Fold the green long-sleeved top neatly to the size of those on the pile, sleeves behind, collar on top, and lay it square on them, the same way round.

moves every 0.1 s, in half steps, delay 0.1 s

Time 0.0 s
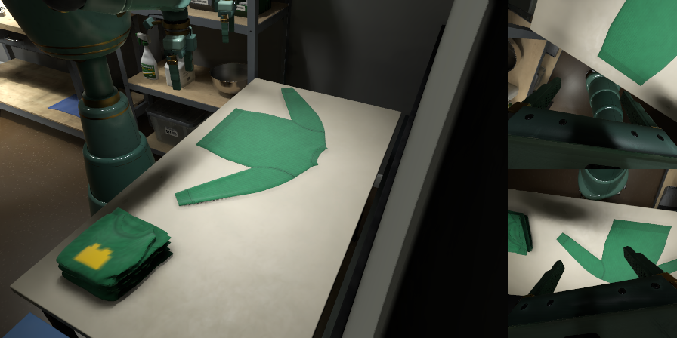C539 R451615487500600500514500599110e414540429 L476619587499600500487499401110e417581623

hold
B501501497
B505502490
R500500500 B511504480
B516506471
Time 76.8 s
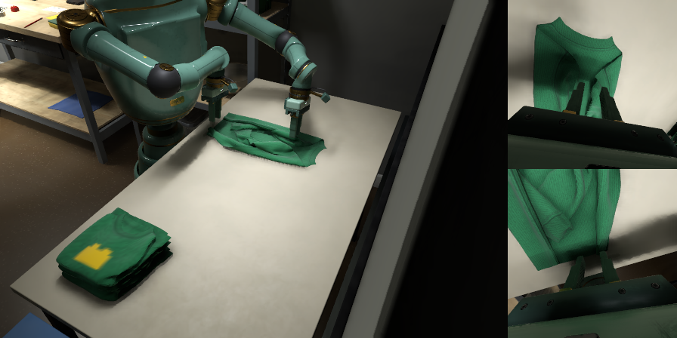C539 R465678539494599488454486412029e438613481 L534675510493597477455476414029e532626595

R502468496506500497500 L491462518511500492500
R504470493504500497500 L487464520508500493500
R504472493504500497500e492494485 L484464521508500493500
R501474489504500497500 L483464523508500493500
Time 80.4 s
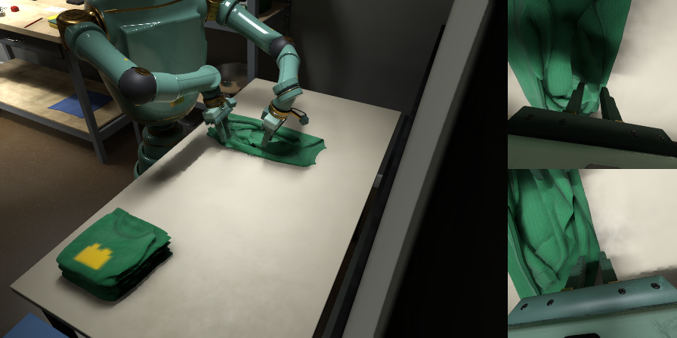C539 R478684514527595486455500411026e426608464 L510681505473595514454500411029e526624569

hold
hold
hold
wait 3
R500502500501500498500 L500504500
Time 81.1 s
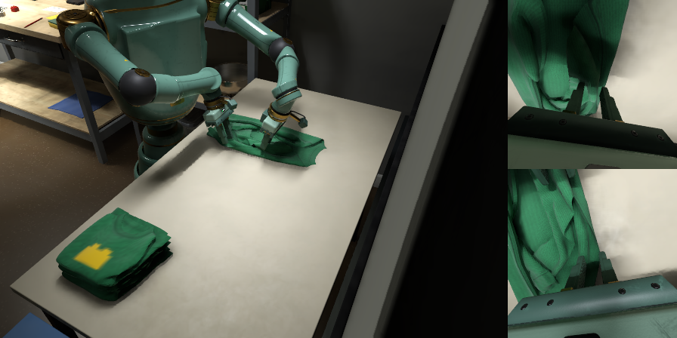C539 R479685514527595486454500411026e426609464 L510682504473595514454500411029e525625569

R501506498505500496500 L500508500
R501510498507500495500 L497514501503500499500
R501510498509500496497 L497516501
R504510497509500496500 L497518501503500499500e489514494
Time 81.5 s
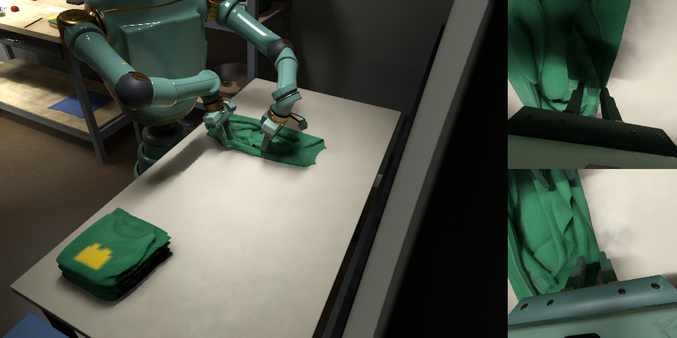C539 R479687513530595489455504411024e424611463 L510684504473595516454501411029e525625568

R504510497509502496500 L500516500
R504510497507502495500 L500514500501500498500
R502506496506500497500 L498510499501500498500
R501504498 L497506501
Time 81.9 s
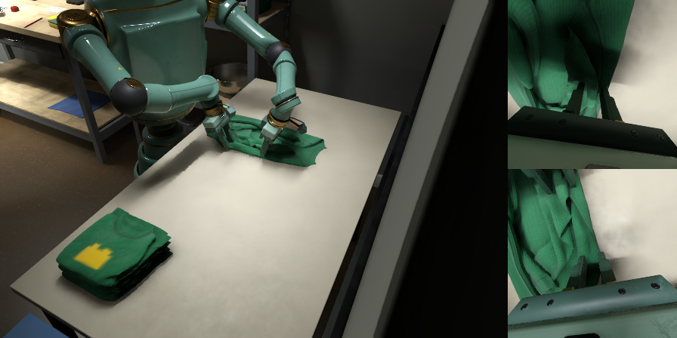C539 R480689513533594495454511412023e421614461 L510688504474595517454503411029e523628567

hold
hold
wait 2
R499500502 L500502500
R499502502
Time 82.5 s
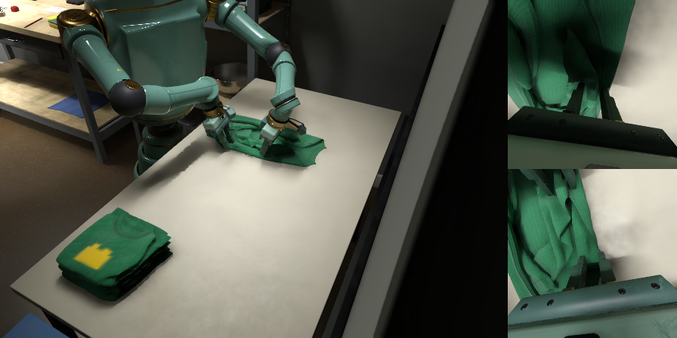C539 R480689512533594496454512412023e420615461 L509688504474595517454503411029e523628567

L499504502
R498504499 L499504502
L500504500
R500502500 L498504499
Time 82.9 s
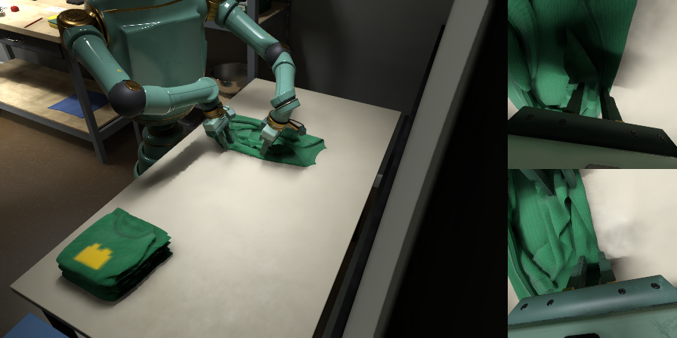C539 R480690512533594496454512412022e420615461 L509689504474595517454503411029e523629567

R500502500 L498504499
R499504502 L499504502
R499504502
R499504502500500500496 L500502500500500500494
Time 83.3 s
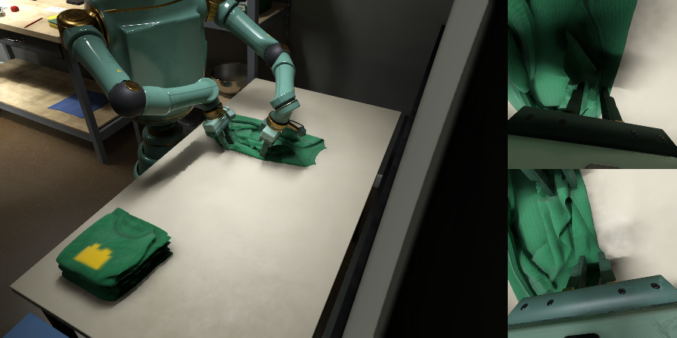C539 R480690513533594496454512412023e419616461 L509690504474595517454503411029e522629567

L501502503
R501504503500500500495 L502502505500500500494
R502504505 L503504506
R503502506500500500496 L503504506500500500494
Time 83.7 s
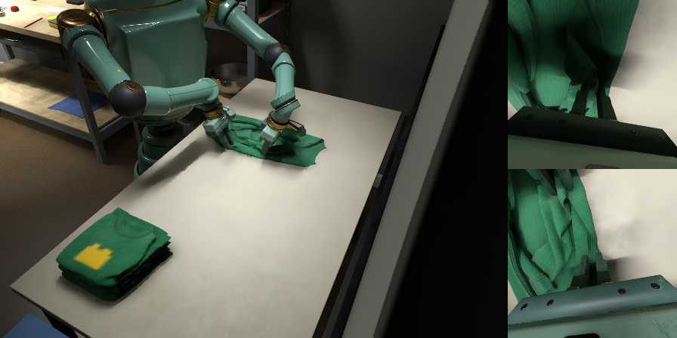C539 R480690513533594495454512412014e420616461 L509690505474595517454503411017e522629567

R502504505 L503502506
R502504505502500501497 L503502506501500498496
R502502505 L502504508
R502502505500500500495 L504504509500500500495
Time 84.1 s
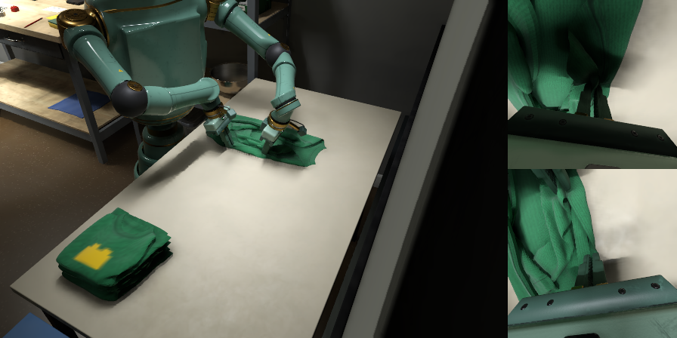C539 R480690514533594496454512412004e420616462 L510690506474595517454503411007e523629568

R502504505 L504504509
R502504505 L505504507
hold
R501504503
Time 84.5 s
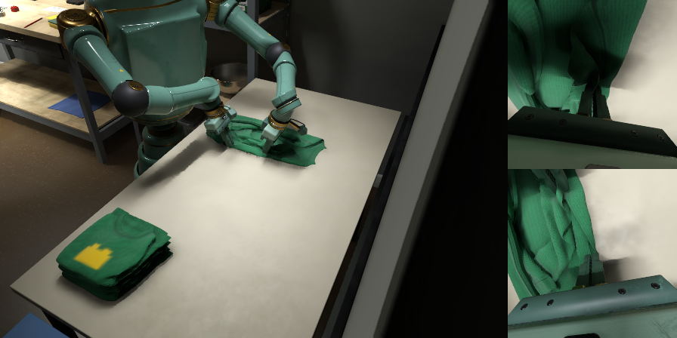C539 R481690514533594495454512412002e421616462 L511690507473595516454502411004e523629569

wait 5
R499498502499500502500 L502498505
R500492504496500503500 L502492505
R500486504494500503500 L502488505500500500500
R500480504493500505500 L502484505497500501500
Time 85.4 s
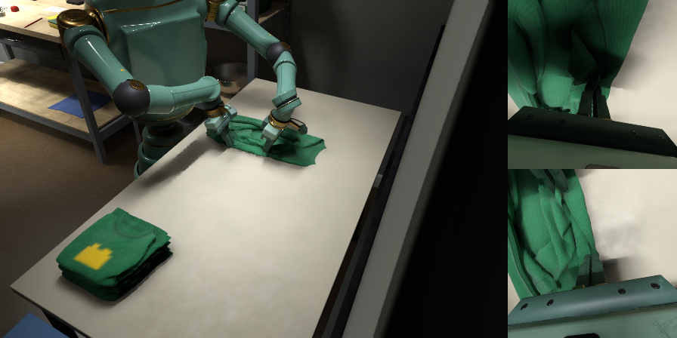C539 R481690515532594495454511412002e422616463 L511690507474595516454503411004e524629570

R502478505493498505500 L502480505495500502500
R503478506490500506500 L503480506494500503500
R503480511487500507500 L504480509493500505500
R504480514487500507500 L506480510491500504500
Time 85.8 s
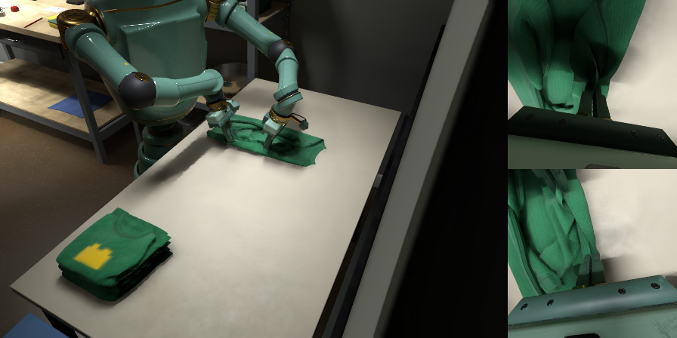C539 R481686516529595489454504411002e427611465 L511686508472595513454499411004e526628573

R506482514488500505500 L505482512491500504500
R506486514488500505500 L505486512490500506500
R506490514490500506500 L505490512490500506500
R506492514490500506500 L507492513491500504500
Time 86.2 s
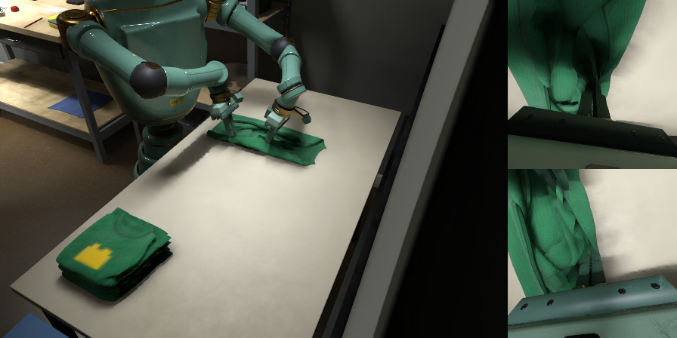C539 R483682518525595481454494411002e433606471 L513682510469595507454492412004e528627579

R504494514491500504500 L505494512494500503500
R503496511494500503500 L504496509496500503500
R502498505
L499500502499500502500
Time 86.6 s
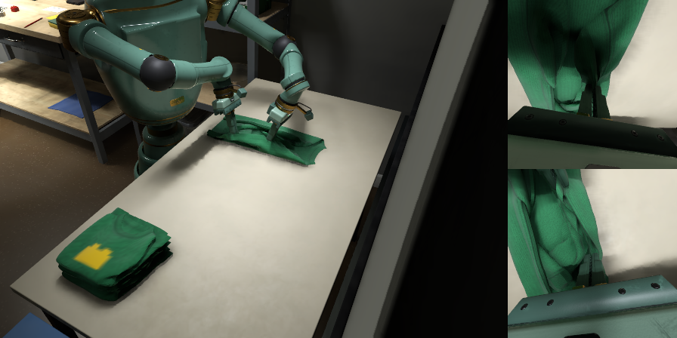C539 R484681521521594475454487412002e437604476 L514681513467594502454486412004e530628584

R499500502
hold
hold
hold
R502500505497500501500 L502500501497500501500
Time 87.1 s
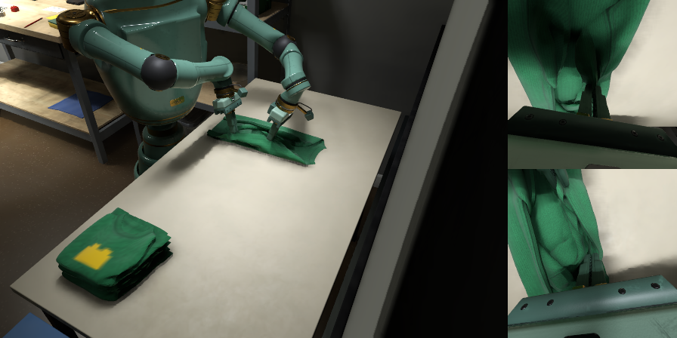C539 R484681522521594475454487412002e438604477 L514681513466594502454485412004e530628584

R506500510495500502500 L501500503495500502500
R507500513492500502500 L502500505492498502500
R508500515492500502500 L504500505491498504500
R508500515492500502500 L504502505491500504500
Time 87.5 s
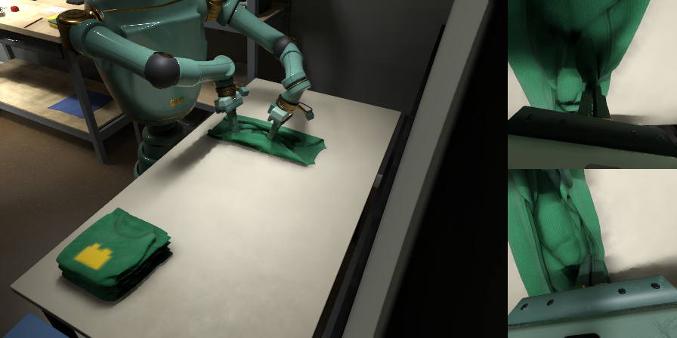C539 R485681523520594472455483412002e440604480 L514681513465594499455482413004e530628586

R508502515491500504500 L502504505489500503500
R506506514491500504500 L502504505489500503500
R506510514492498502500 L502508505490500506500
R505512512492500502500 L501510503490500506500
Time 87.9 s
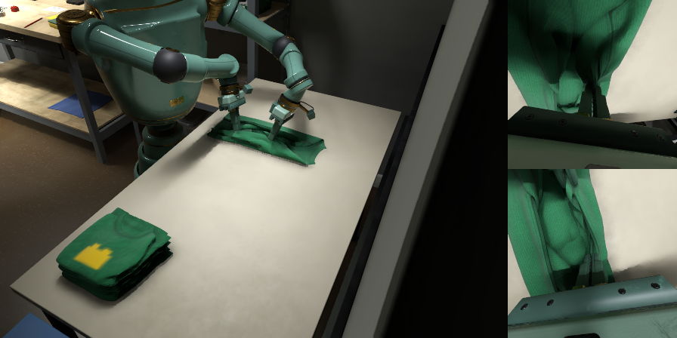C539 R487682526517592466455477414002e443604487 L515682514462592492456474414004e529630591

R504514509494500503500 L502512505491500504500
R502514508496500503500 L502510505492500502500
R501514507496500503500 L501510503494500503500
R501508503497500501500
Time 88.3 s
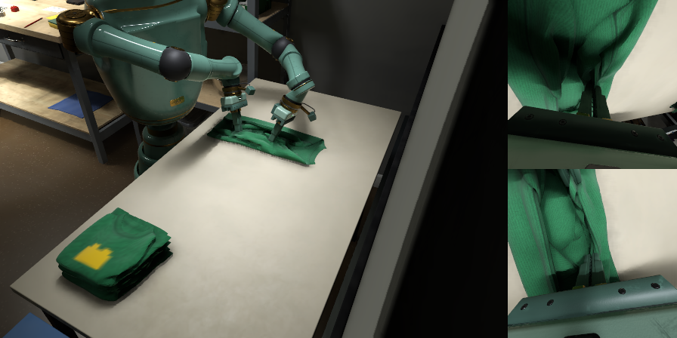C539 R488685528515591462456472415002e445605493 L516685515459590486457467416004e529633594

hold
hold
hold
R499498502503500499510 L498500504500500500510
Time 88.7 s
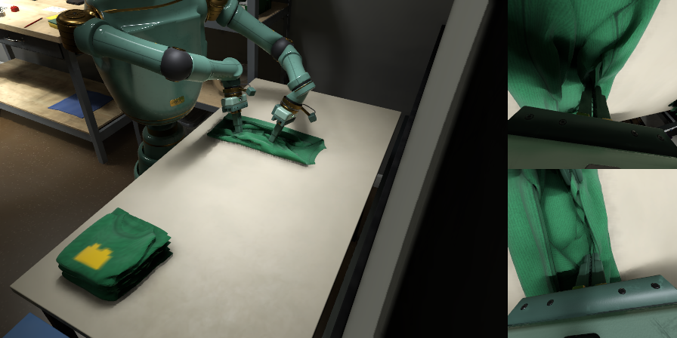C539 R488686529515591461456471415002e446606494 L516685515458589485457466416004e528633595

R500498504506500497511 L499500506
R500500504506500497500 L501498507
R500500504506500497507 L502498508500502500508
R502498505509500496500 L502498508
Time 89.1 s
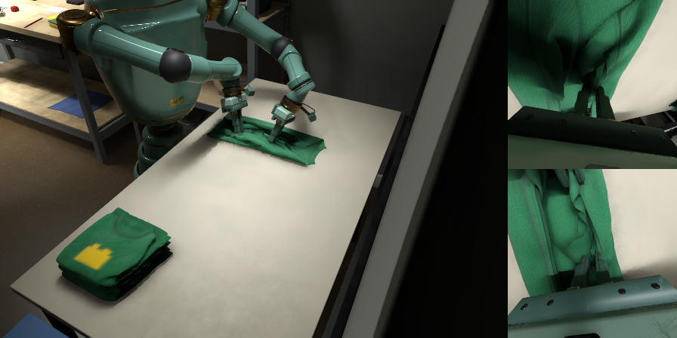C539 R488686529517592464456474414020e445606492 L516685516458589485457466416022e528633596

R501496507509500496500 L502498508
R501496507509500496500 L502496508503500499500
R502494508509500496504 L504494509504500497504
R502492508509500496500 L504492509506500497500
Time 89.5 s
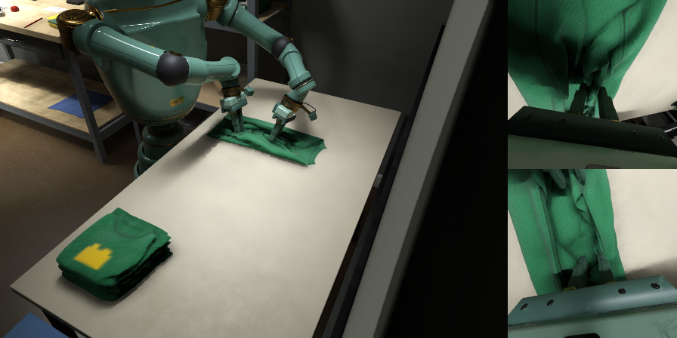C539 R489686531519593470455482413024e444607490 L516685518458590486456467416026e529633597

R502488508510500494500 L504490509506500497500
R502486508510500494500 L502486508506500497500
R502484505509498496503 L502484508505500496503
R499484502507496499500 L502482508503506495500
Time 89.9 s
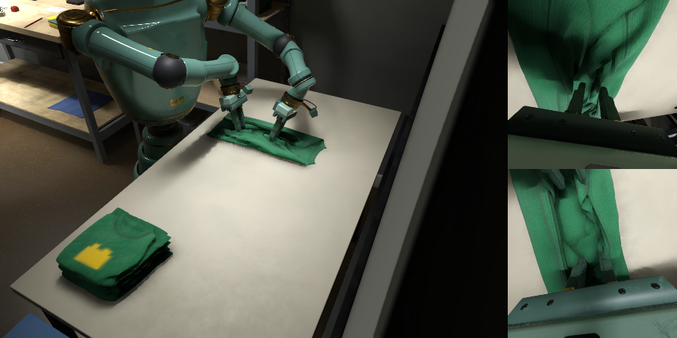C539 R489683532523595477455490412027e442608486 L517683520460591490456472415029e530630597

R494480499506492501500 L503480506500512491500
R490476497505488503500 L503476506499516488500
R488474493505488503500 L501474507499516488500
R486472492504488505500 L499472506501516489500
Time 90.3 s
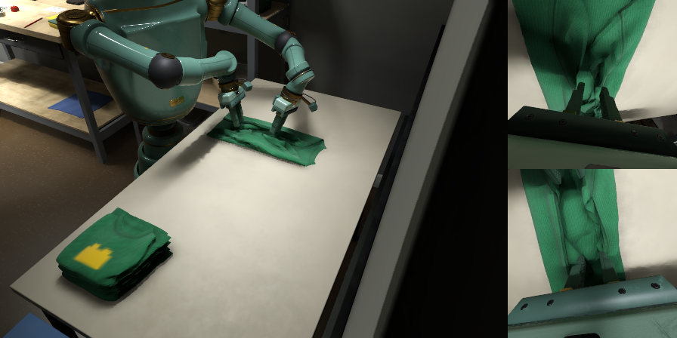C539 R488679532524596483461493408027e441606482 L518678521466594493447475419029e531628597

R483470489504490505503 L499470506501516489503
R482472488504490505500 L499472506499516488500
R480474487504488505500 L497474505499516488500
R476478485502484505500 L495478504499522488500e502494492
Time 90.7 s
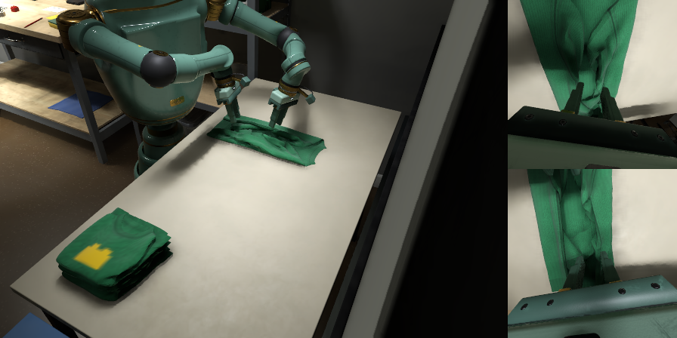C539 R485673530522597488468495405030e438602477 L518673522474596496436480426032e533624596

R474480484499480506500 L493478505498530490500
R469482481499478506500 L488480505499534493500
R467484478501476507503 L486482504499534493500
R463484476500476509500 L482482504498536492500
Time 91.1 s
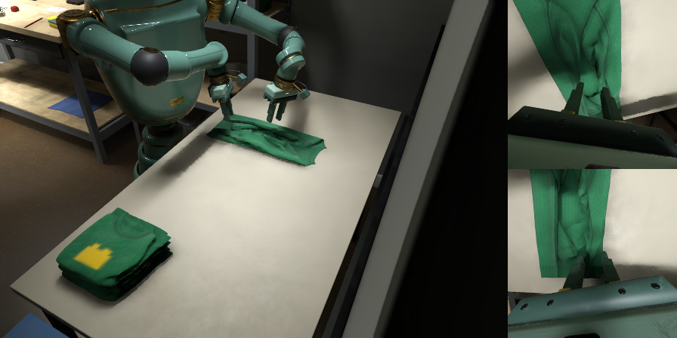C539 R479669526519598491483494402030e434598471 L517668523480598500420484442032e534622595

R459484474498476508500 L482482504498536492500
R458484473498476508500 L479484505498534492500
R457486470500478509500 L479484505498534492500
R460486469500478509500 L478484504498534492500
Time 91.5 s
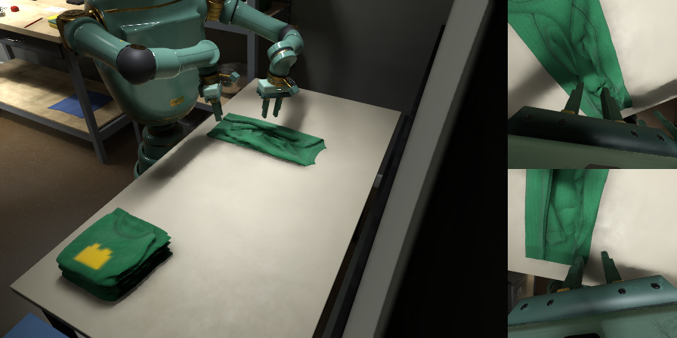C539 R470666520515599494501493400033e428593464 L513665524486599502407488464032e534621593

R459486471498476508500 L478484504498534492503
R460488472498476508500 L478486504498536492500e498502487
R465488472498478508500 L480486503499536493500e498504487
R468490471501478507500 L478488502498536495500
